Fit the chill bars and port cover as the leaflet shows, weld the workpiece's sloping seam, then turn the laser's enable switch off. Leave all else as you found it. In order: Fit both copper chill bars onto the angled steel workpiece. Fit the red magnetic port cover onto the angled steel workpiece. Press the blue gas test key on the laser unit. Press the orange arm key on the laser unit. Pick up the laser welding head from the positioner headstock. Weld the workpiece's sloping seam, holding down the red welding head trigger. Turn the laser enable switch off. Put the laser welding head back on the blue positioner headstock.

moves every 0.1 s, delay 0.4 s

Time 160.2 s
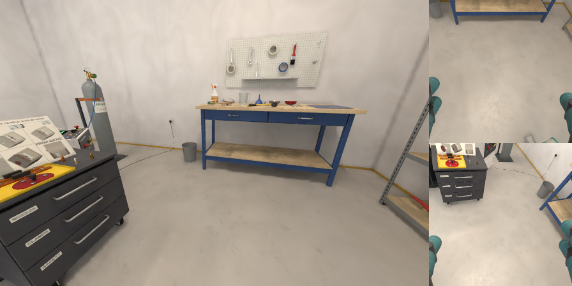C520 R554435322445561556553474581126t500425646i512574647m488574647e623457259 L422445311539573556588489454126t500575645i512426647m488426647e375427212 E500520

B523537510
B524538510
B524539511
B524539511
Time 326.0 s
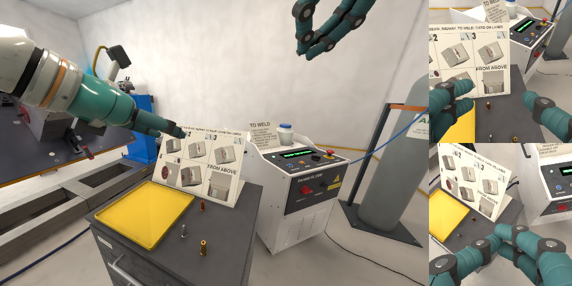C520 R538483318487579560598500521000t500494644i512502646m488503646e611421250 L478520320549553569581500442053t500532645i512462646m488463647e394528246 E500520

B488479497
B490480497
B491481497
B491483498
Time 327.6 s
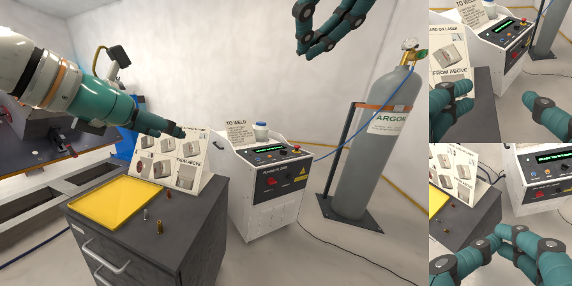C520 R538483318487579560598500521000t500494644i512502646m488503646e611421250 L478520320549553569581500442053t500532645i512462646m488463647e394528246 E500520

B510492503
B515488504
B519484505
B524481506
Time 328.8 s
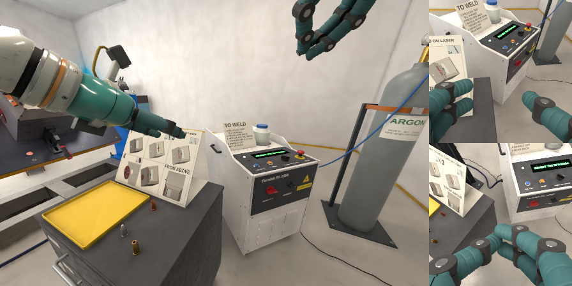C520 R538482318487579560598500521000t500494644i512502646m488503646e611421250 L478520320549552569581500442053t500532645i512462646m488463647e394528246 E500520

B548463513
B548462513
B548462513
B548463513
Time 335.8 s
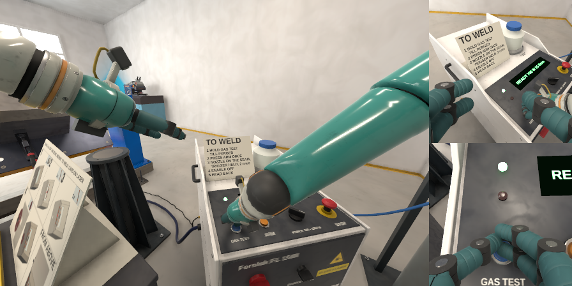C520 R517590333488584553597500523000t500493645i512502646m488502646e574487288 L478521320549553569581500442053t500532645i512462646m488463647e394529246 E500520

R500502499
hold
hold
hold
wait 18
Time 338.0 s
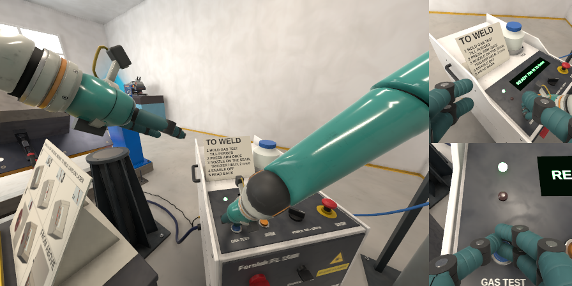C520 R517590333488584553597500523000t500493645i512502646m488502646e574488288 L478520320549553569581500442053t500532645i512462646m488463647e394529246 E500520

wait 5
R501490500
R504480500
R514481503
R524490504
R532496506500499500500e522488495
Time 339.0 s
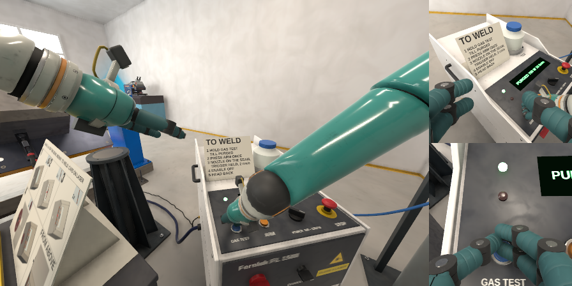C520 R517590333488584553597500523000t500493645i512502646m488502646e574488288 L478520320549553569581500442053t500532645i512462646m488463647e394529246 E500520

R535498507
R534500507
R530505505499500500500
R519510504
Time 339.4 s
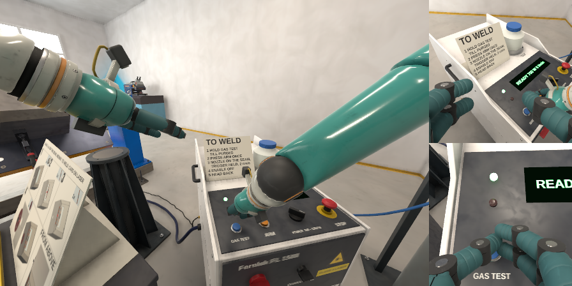C520 R522583334488584553597500523000t500493645i512502646m488503646e580481288 L478520320549552569581500442053t500532645i512462646m488463647e394528246 E500520

R507514501
R501511500
hold
hold
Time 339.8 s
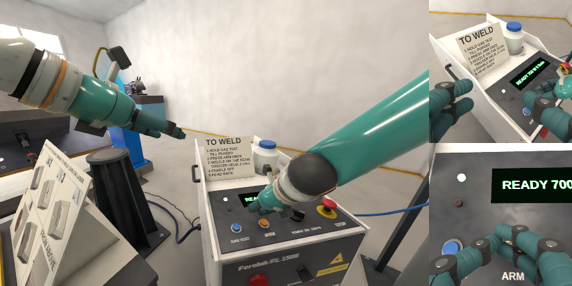C520 R537583337487584553597500524000t500493645i512502646m488503646e590479285 L478521320549553569581500442053t500532645i512462646m488463647e394529246 E500520

hold
hold
R500503500
R500505500
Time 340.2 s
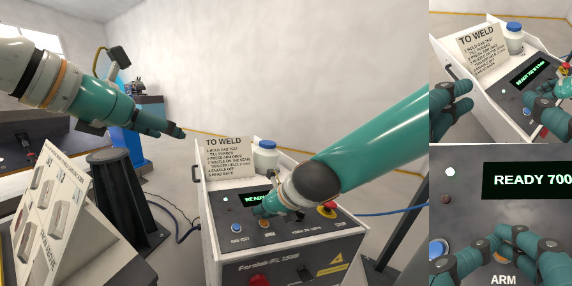C520 R539587337487584553597500524000t500493645i512502646m488503646e590482284 L478520320549553569581500442053t500532645i512462646m488463647e394529246 E500520

R500506500
R500505500
R500506500
R500507499
R500507499
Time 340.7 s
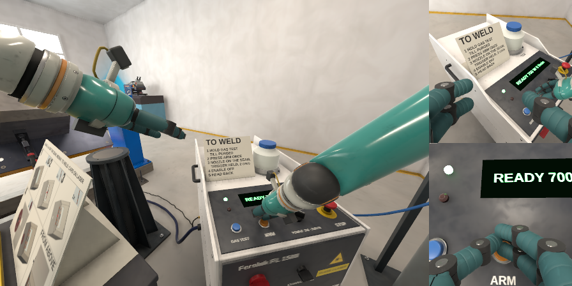C520 R539589337487584553597500523000t500493645i512502646m488503646e590483284 L478520320549553569581500442053t500532645i512462646m488463647e394529246 E500520

R500500500
hold
hold
R500501500
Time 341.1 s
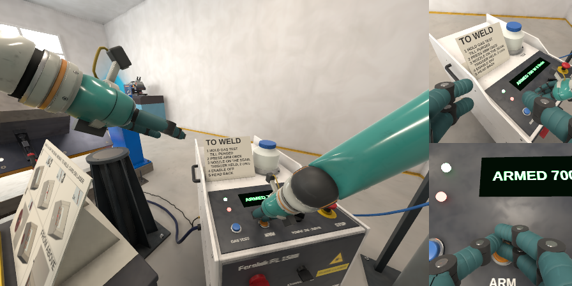C520 R539590338487584553597500524000t500493645i512502646m488502645e590485284 L478520320549553569581500442053t500532645i512462646m488463647e394529246 E500520

hold
hold
R500502499
R500501499
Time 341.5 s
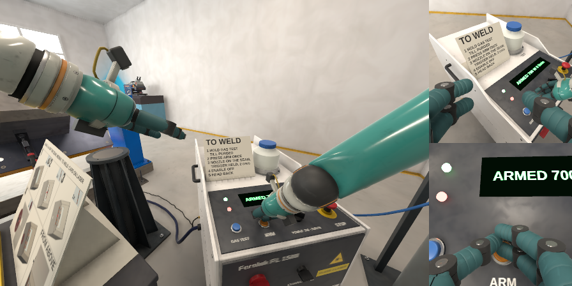C520 R539590337487584553597500524000t500493645i512502646m488502646e590485284 L478520320549553569581500442053t500532645i512462646m488463647e394529246 E500520

R500495500
R500487500
R500477500
R501471500
R501480500
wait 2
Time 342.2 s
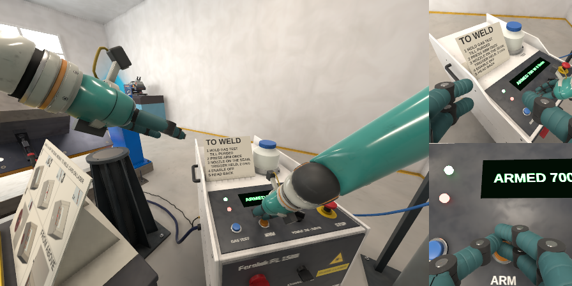C520 R539587337487584553597500524000t500493645i512502646m488503646e591483284 L478520320549553569581500442053t500532645i512462646m488463647e394529246 E500520

hold
R500489498e501489500 L500493502499498500500t500507500i500499500m500499500
R501477496t500495501i500507501m500506501e504479499 L500485504498496501500t500516500i500491500m500490500
R502465494t500483502i500514501m500514501e508469496 L500476507497493501500t500523500i500482500m500482500
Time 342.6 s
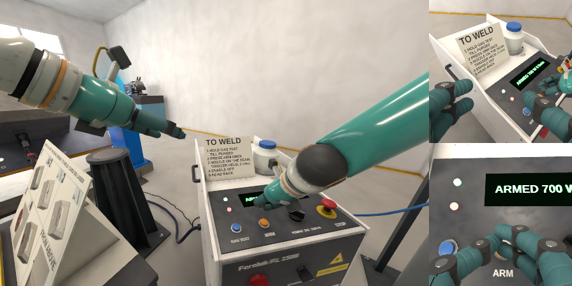C520 R539579337487584553597500523000t500493645i512502646m488503646e593476284 L478520320549553569581500442053t500532645i512462646m488463647e394529246 E500520

R503458492t500476501i500527501m500526501e510464493 L500472510495491501500t500523500i500477500m500477500
R503452491t500481500i500523500m500523500e511459490 L501468511494491502500t500515500
R504452490e511460488 L501468510494491502500t500509499
R507453490e513462484 L500469510495490502500t500504500e516470535
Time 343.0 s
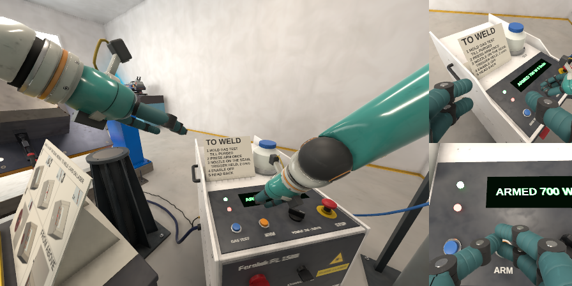C520 R539574336487584553597500524000t500493645i512503646m488503646e594472284 L478517321547554570583500444062t500539646i512460647m488460647e396527249 E500520

R510453490501500500500e516463480 L501468510495491502500e508459532
R515453489502500501500t500499500e521466474 L501467510495491501500e502450529
R519455488503499501500e525471469 L500468510495491501500e501447525
R522456487504499501500e528475464 L501469510495491502500e503447521
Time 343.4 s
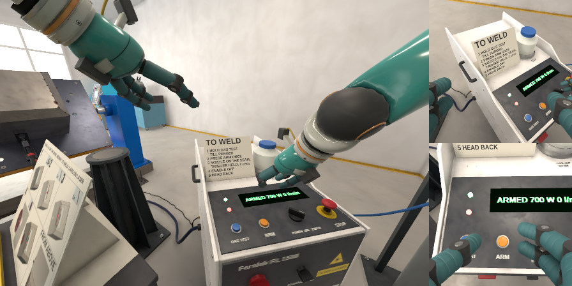C520 R540554332487584553597500523041t500470646i512528647m488528647e599455280 L477504325536560571590498456106t500562646i512438647m488438647e403518264 E500520

R525456487504500501500e533484458 L501467510495491502500e505446517
R526456487504500501500e535492454 L501467510495491501500e506447513
R526456486504500501500 L500469510494491501500e507449510
R525456487504499500500 L500469510494491502500e509449507
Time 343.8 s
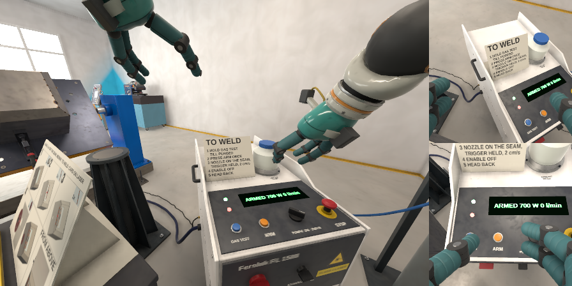C520 R547534327486582555597501524045t500468646i512531647m488531647e608440268 L477491330525566571595498469109t500564646i512437647m488438647e405498277 E500520

R524457488504499500500 L500469510495491502500e510451503
R520465490503500501500 L500474508497493501500e509460500
R514476492502500501500 L501482506498495501500e506471499
R507489496501500500500 L500492504498497500500e503485499
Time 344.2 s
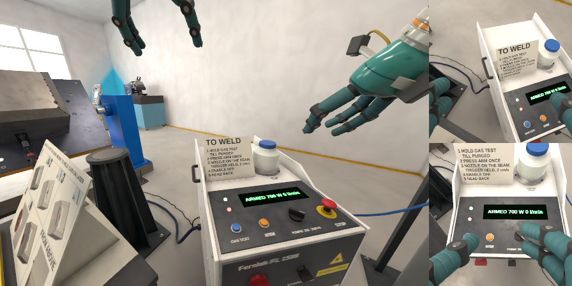C520 R558514321484578561597501524045t500468646i512531647m488531647e622435248 L477477334513572568599498483109t500564646i512437647m488438647e408475283 E500520

R502496500
L499499500
hold
hold
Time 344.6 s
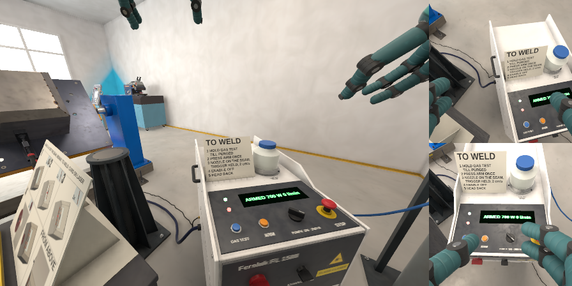C520 R566499317483575564597501525045t500468646i512531647m488531647e631437231 L477466338503576565600500495109t500564646i512437647m488438647e411458284 E500520

hold
R501500500
R501500501
hold
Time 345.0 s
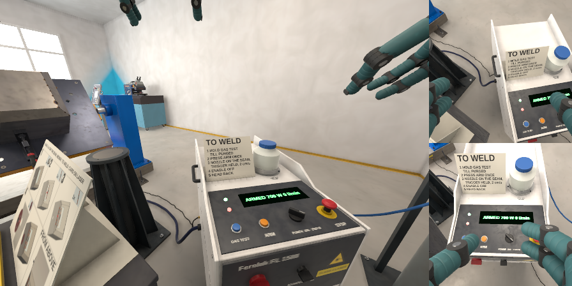C520 R567498317483574565597500525045t500468646i512531647m488531647e631437230 L477465338503577564600500496109t500564646i512437647m488438647e412456284 E500520

hold
hold
B499501501
B495504503
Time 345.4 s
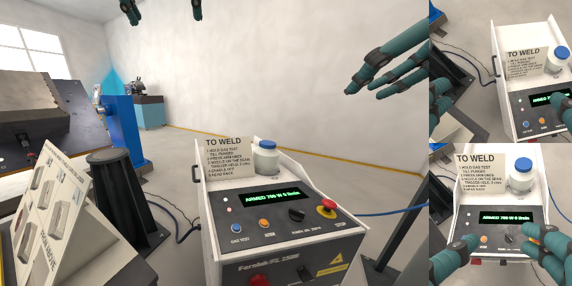C520 R567498317483574565597500525045t500468646i512531647m488531647e631437230 L477465338503577564600500495109t500564646i512437647m488438647e411456284 E500520

B489509506
B482514509
B476518512
B472522514
B467526517
B463529519
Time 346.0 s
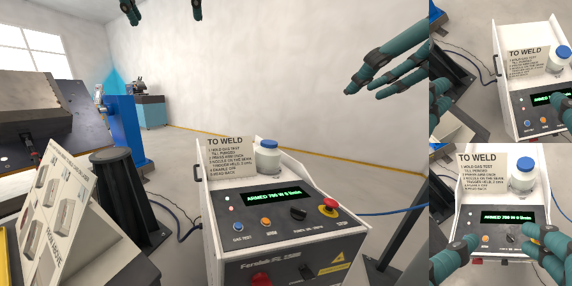C520 R567498317483575564597501525045t500468646i512531647m488531647e631437230 L477465338503577564600500496109t500564646i512437647m488438647e411456283 E500520

B460531521
B457533522
B455534524
B453535524
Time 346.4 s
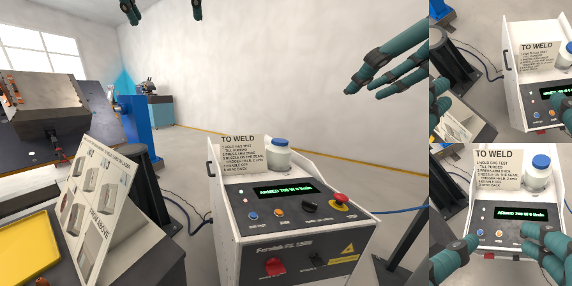C520 R567498317483574565597500525045t500468646i512531647m488531647e631437230 L477465338503577564600500495109t500564646i512437647m488438647e411456283 E500520

L500500500 B453536524
B453536524
B454535524
B456534523
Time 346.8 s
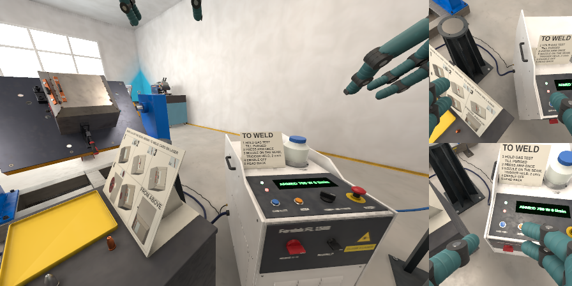C520 R567498317483574565597500525045t500468646i512531647m488531647e631437230 L477465338503577564600500495109t500564646i512437647m488438647e411456284 E500520

B459532521
B462529520
B466526518
B471522515
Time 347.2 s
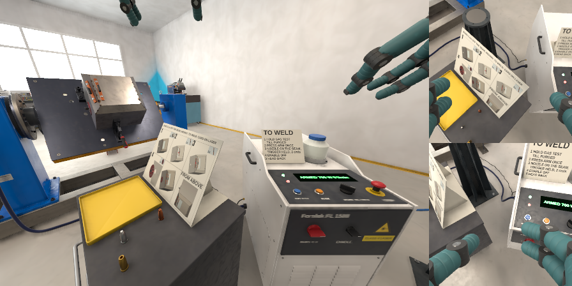C520 R567498317483574565597500525045t500468646i512531647m488531647e631437230 L477465338503577564600500495109t500564646i512437647m488438647e412456284 E500520

B476519512
B482515510
B487510507
B493505504
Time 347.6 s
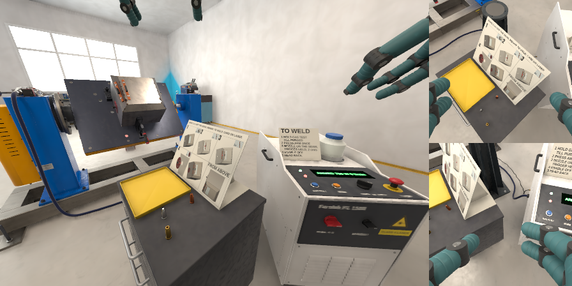C520 R567498317483574565597500525045t500468646i512531647m488531647e631437230 L477465338503577564600500495109t500564646i512437647m488438647e412457284 E500520

B498503502
B502503502
B505506504
B507510506
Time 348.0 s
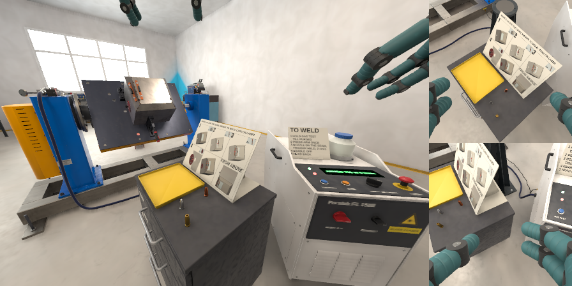C520 R567498317483574565597500525045t500468646i512531647m488531647e632437231 L477465338503577564600500495109t500564646i512437647m488438647e412457284 E500520

B509513508
B511516511
B514520513
B516523515
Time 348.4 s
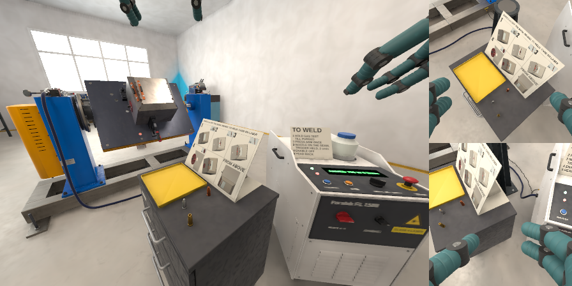C520 R567498317483574565597500525045t500468646i512531647m488531647e631437230 L477465338503577564600500495109t500564646i512437647m488438647e411456284 E500520

B518525516
B519528518
B521530520
B523532521
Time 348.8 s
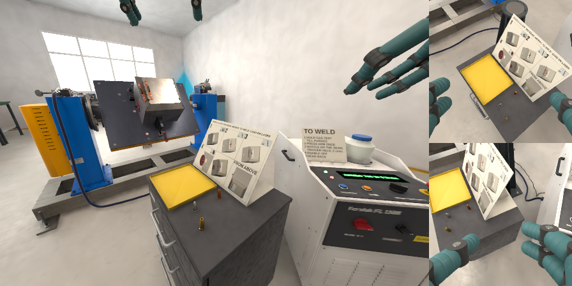C520 R567498317483574565597500525045t500468646i512531647m488531647e631437230 L477465338503577564600500495109t500564646i512437647m488438647e411456284 E500520

B524534522
B525536524
B526537525
B526538525
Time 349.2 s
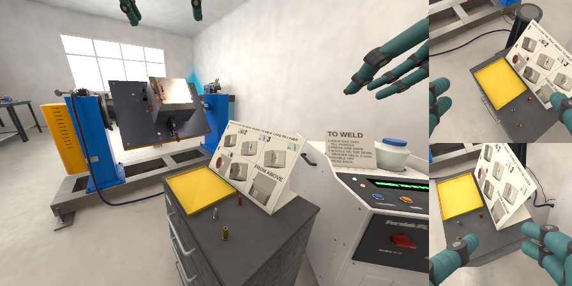C520 R567498317483574565597500525045t500468646i512531647m488531647e631437230 L477465338503577564600500495109t500564646i512437647m488438647e411456284 E500520

B527539525
B528539526
B528539526
R500500500 B527539525
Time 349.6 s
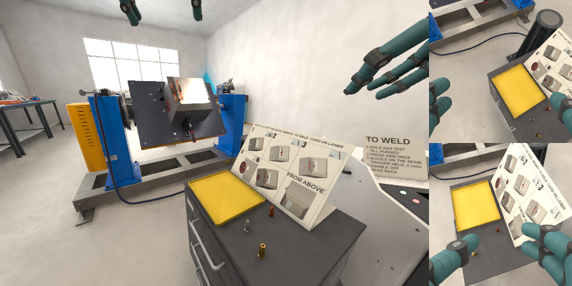C520 R567498317483574565597500525045t500468646i512531647m488531647e631437230 L477465338503577564600500495109t500564646i512437647m488438647e411456284 E500520

B527539525
B526539525
B526537524
B525535523
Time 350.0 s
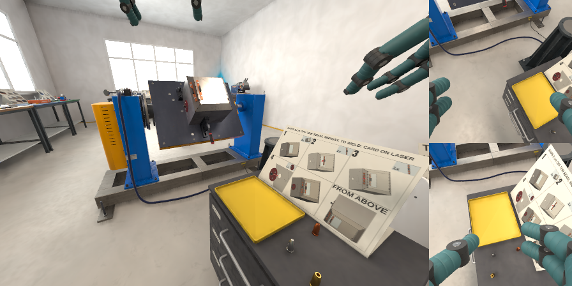C520 R567498317483574565597500525045t500468646i512531647m488531647e631437230 L477465338503577564600500495109t500564646i512437647m488438647e411456284 E500520

B524534523
B522532521
B521530519
B519527518
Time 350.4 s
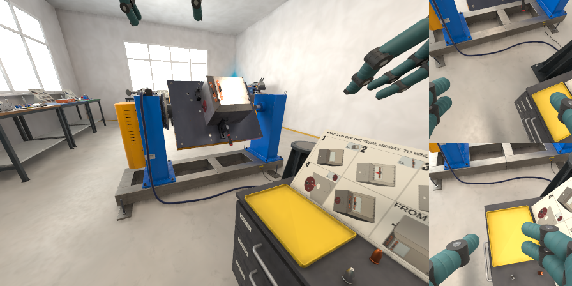C520 R567498317483574565597500525045t500468646i512531647m488531647e631437230 L477465338503577564600500495109t500564646i512437647m488438647e412456284 E500520

B517525517
B516522515
B514519512
B511516510
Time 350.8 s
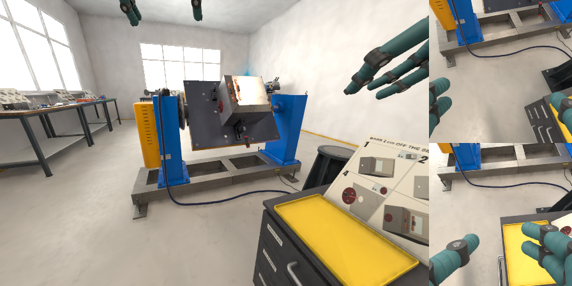C520 R567498317483574565597500525045t500468646i512531647m488531647e631437230 L477465338503577564600500495109t500564646i512437647m488438647e412456284 E500520

B509512508
B507509506
B504506504
hold
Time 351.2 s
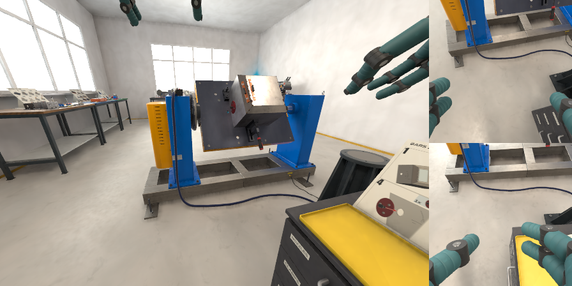C520 R567498317483574565597500525045t500468646i512531647m488531647e631437230 L477465338503577564600500495109t500564646i512437647m488438647e412456284 E500520

B502500501
B506499501
B512500501
B518500502
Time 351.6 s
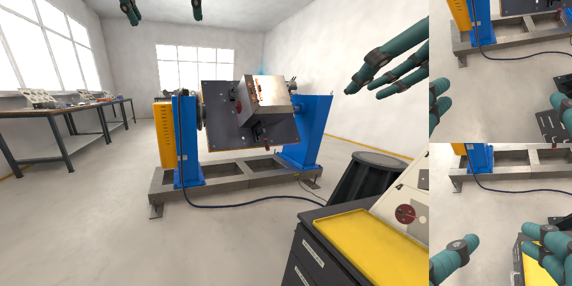C520 R567498317483575565597500525045t500468646i512531647m488531647e631437230 L477465338503577564600500495109t500564646i512437647m488438647e412456283 E500520

B522499503
B527499504
B531499504
B536499505
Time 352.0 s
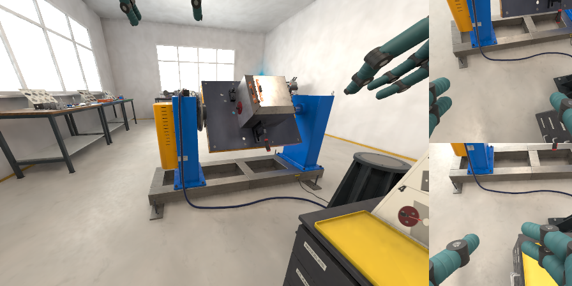C520 R567498317483574565597500525045t500468646i512531647m488531647e631437231 L477465338503577564600500495109t500564646i512437647m488438647e411457284 E500520

B540499506
B544499506
B548498506
B552498507
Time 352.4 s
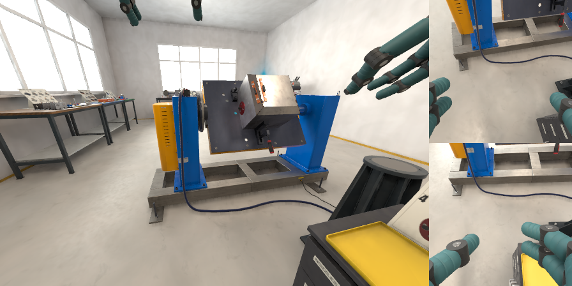C520 R567498317483574565597500525045t500468646i512531647m488531647e631437231 L477465338503577564600500495109t500564646i512437647m488438647e411457284 E500520

B555498508
B559498508
B562498508
B564498508
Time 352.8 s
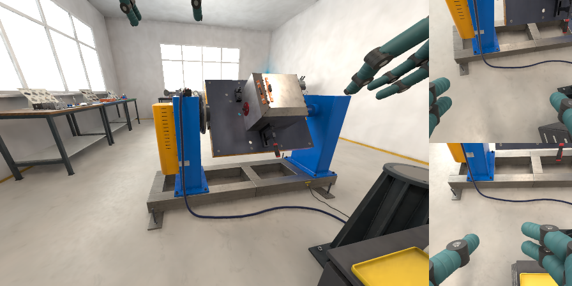C520 R567498317483574565597500525045t500468646i512531647m488531647e631437230 L477465338503577564600500495109t500564646i512437647m488438647e412457284 E500520

B566498509
B569498509
B571498510
B572498510
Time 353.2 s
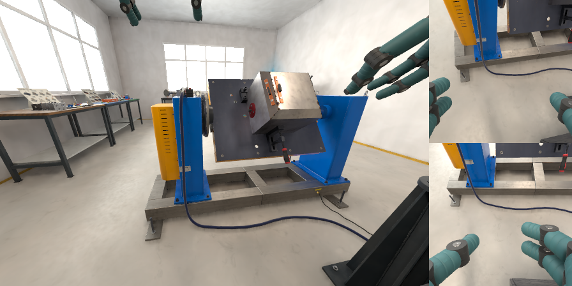C520 R567498317483574565597500525045t500468646i512531647m488531647e631437230 L477465338503577564600500495109t500564646i512437647m488438647e411456284 E500520

B573498510
B574497510
B574497510
B574498510
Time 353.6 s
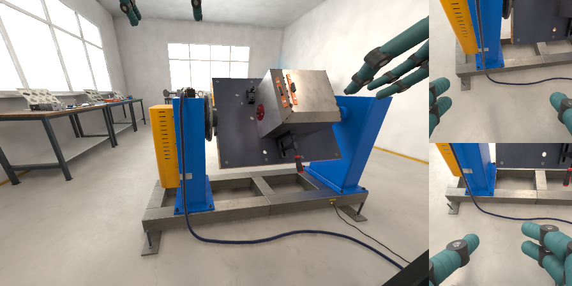C520 R567498317483574565597500525045t500468646i512531647m488531647e631437230 L477465338503577564600500495109t500564646i512437647m488438647e411456284 E500520

B574498510
B573498510
B572498509
B571498509
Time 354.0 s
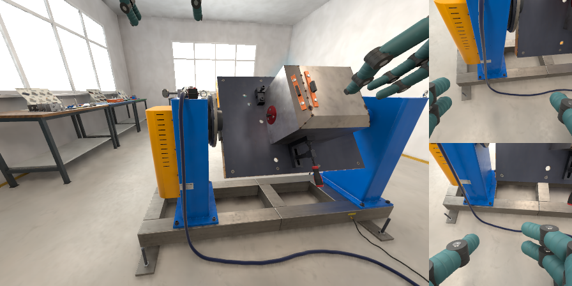C520 R567498317483574565597500525045t500468646i512531647m488531647e631437230 L477465338503577564600500495109t500564646i512437647m488438647e411456284 E500520

B569498509
B567498509
B565498509
B563498509
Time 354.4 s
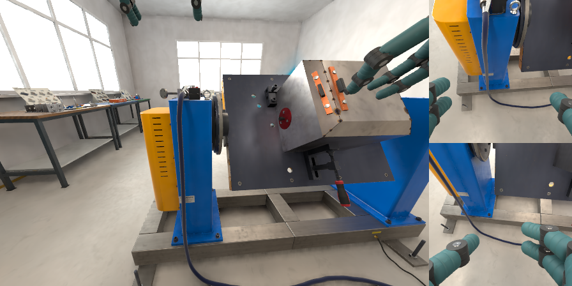C520 R567498317483574565597500525045t500468646i512531647m488531647e631437230 L477465338503577564600500495109t500564646i512437647m488438647e411456284 E500520

B559498508
B556498508
B553498507
B549498506
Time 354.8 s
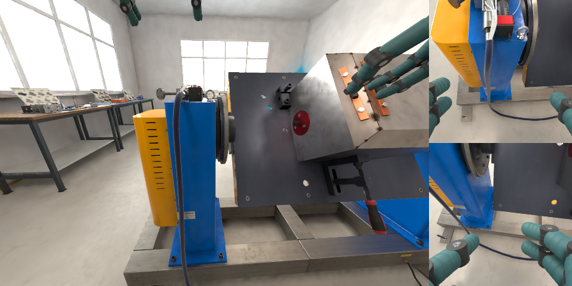C520 R567498317483574565597500525045t500468646i512531647m488531647e631437230 L477465338503577564600500495109t500564646i512437647m488438647e411456284 E500520

B545498506
B541499506
B537499505
B533499504
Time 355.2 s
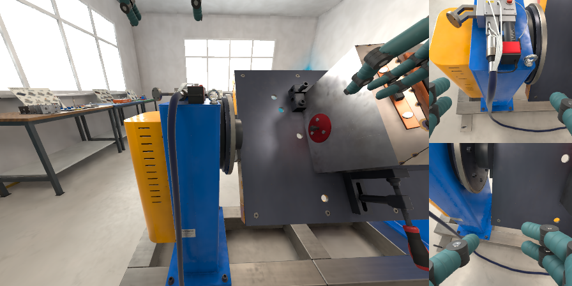C520 R567498317483574565597500525045t500468646i512531647m488531647e631437230 L477465338503577564600500495109t500564646i512437647m488438647e411456284 E500520

B528499504
B523499503
B518499502
B513499502
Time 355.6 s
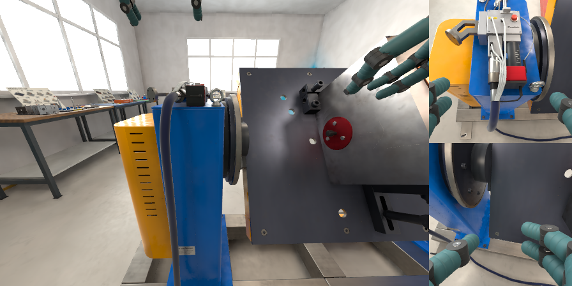C520 R567498317483575565597500525045t500468646i512531647m488531647e631437230 L477465338503577564600500495109t500564646i512437647m488438647e411456283 E500520

B508500502
hold
hold
hold
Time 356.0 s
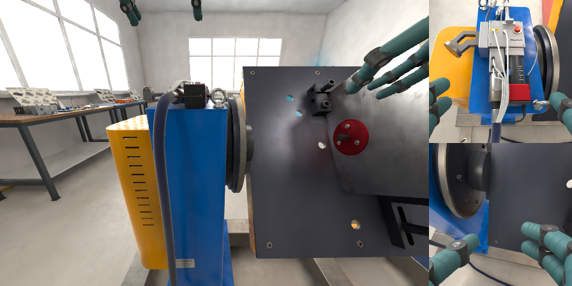C520 R567498317483575565597500525045t500468646i512531647m488531647e631437230 L477465338503577564600500495109t500564646i512437647m488438647e411456283 E500520

hold
hold
hold
hold
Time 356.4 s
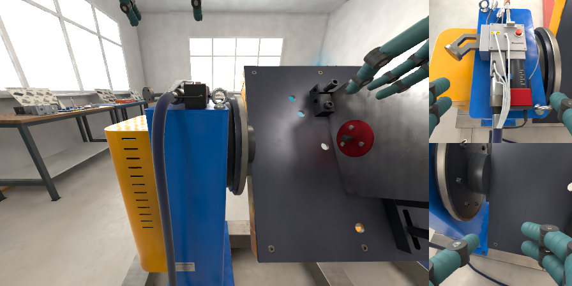C520 R567498317483574565597500525045t500468646i512531647m488531647e631437230 L477465338503577564600500495109t500564646i512437647m488438647e412456284 E500520

hold
R490498500501500501500t500501500i500499500m500499500 L501502502499500499500t500495500i500505500m500504500
R479496501502500501500t500508498i500494499m500494499 L501504505e499497499
R467495501503501502500t500504500i500496500m500496500 L501506508498500498500e498495498
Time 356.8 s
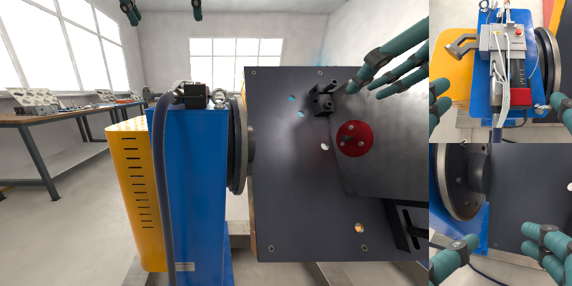C520 R567498317483574565597500525045t500468646i512531647m488531647e631437230 L477465338503577564600500495109t500564646i512437647m488438647e411456284 E500520

R458493501504501502500t500506499i500495499m500495499 L501507510497500497500m500501500e499497499
R454492501505501503500t500514496i500489497m500488497 L502508511497499497500t500492501i500507501m500506501
R454492501505501503500t500503500i500498500m500497500 L502508510497499497500t500501500i500502500m500501500
R454492501505501503500t500496501i500502501m500502501e467482533 L503508510497500497500t500494501i500506501m500506501
